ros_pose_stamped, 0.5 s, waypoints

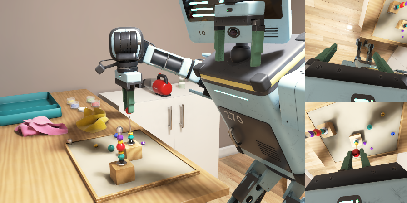R 500 -107 182, 0 0 -100, 0 -100 0, 24. L 362 237 362, 0 0 -100, 0 -100 0, 110. Base. Camera 835 784 445, -41 -88 -25, -90 43 -3
right_pose: {position: {x: 0.5001, y: -0.1068, z: 0.1815}, orientation: {x: -1.000, y: 0.000, z: -0.001, w: 0.001}}
right_gripper: {position: 0.0237}
left_pose: {position: {x: 0.3621, y: 0.2367, z: 0.3618}, orientation: {x: 1.000, y: 0.001, z: 0.000, w: 0.000}}
left_gripper: {position: 0.1100}
base: {forward: 0.0000, left: 0.0000, turn_left: 0.000}

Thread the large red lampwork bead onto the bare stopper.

right_pose: {position: {x: 0.5000, y: -0.1065, z: 0.1755}, orientation: {x: -1.000, y: 0.001, z: -0.001, w: 0.001}}
right_gripper: {position: 0.0161}
left_pose: {position: {x: 0.3618, y: 0.2367, z: 0.3619}, orientation: {x: 1.000, y: 0.000, z: 0.000, w: 0.000}}
base: {forward: -0.0002, left: -0.0002, turn_left: 0.000}
